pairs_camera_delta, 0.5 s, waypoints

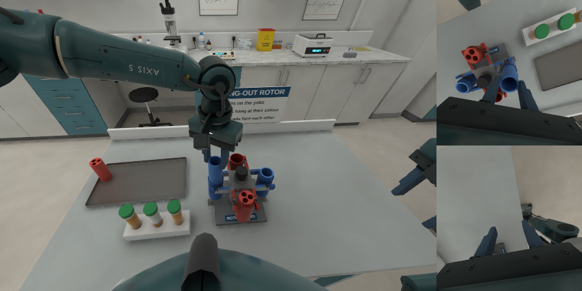R 369 111 307, 0 74 67, 8 67 -74, 53. L -7 38 425, 0 74 67, -88 -32 34, 38. Base. Camera 521, 0 -74 -67

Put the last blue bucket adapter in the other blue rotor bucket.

R: position x=+0 y=+0 z=+0 | L: position x=+0 y=+43 z=+39 rotation rx=+0.0 ry=+0.0 rz=+0.0 grip=-6
